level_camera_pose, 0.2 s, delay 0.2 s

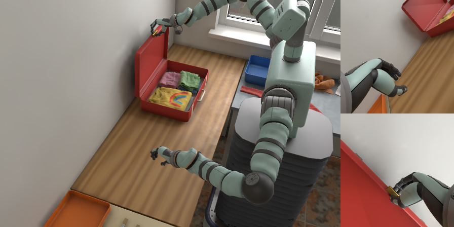R -39 815 1518, -40 90 14, -85 -43 30, 9, tips 13 31 103, 18 52 104, 3 53 105. L 1 1028 867, -31 92 23, 74 38 -56, 25, tips 12 -20 104, 18 -59 105, 3 -58 105. Base. Camera 1171, 3 67 75, 100 -4 0
R490704629460590514415457530009t500500500i500500500m500500500 L500757467469592523574538444025t500500500i500500500m500500500 B500500500

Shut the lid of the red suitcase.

R497704627461591514414458530000t500508497i499493498m500497499
